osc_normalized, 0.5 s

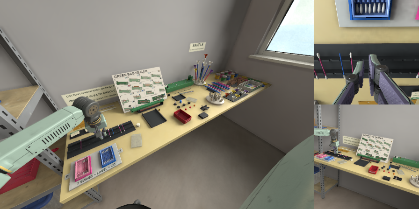R 724 31 55, 23 0 -97, 1 100 0, 8. Base. Camera 231 -44 554, 69 -41 -59, -51 -86 0

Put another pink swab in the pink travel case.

[0.163, -0.167, -0.043, 0.000, 0.000, 0.000, 0.85, 0.000, 0.000, 0.000]
